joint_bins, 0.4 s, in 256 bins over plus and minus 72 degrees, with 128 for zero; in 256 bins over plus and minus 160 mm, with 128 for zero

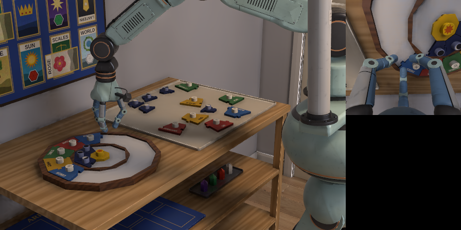R joints -29 59 66 -4 48 -27, 560 309 66, 4 0 -100, 52 85 2, 29, tips 0 -23 147, 20 12 146, -19 11 146. Torso joints 310. Base. Camera -548 1356 707, 58 -72 -37, -78 -62 -1

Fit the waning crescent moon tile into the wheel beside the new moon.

144 127 130 129 126 117 52 128 128 128 128 128 128 128 128 128 128 128 128 128
